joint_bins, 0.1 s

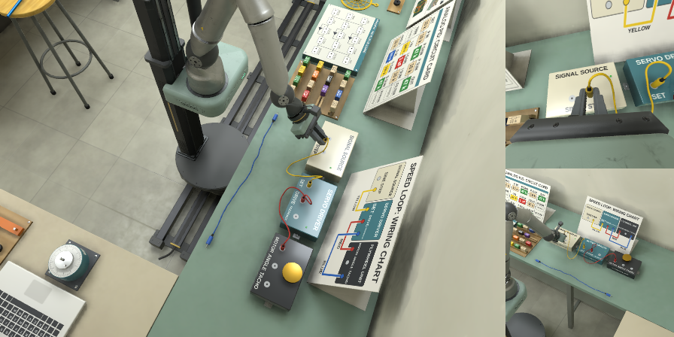R joints -2 19 -21 133 133 24 -138, 547 -102 111, 72 0 -69, -6 -100 -6, 13. Torso joints 480. Camera 601 -794 1198, -19 41 -90, 91 42 0

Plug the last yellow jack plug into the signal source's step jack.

127 133 125 128 133 137 119 0 128
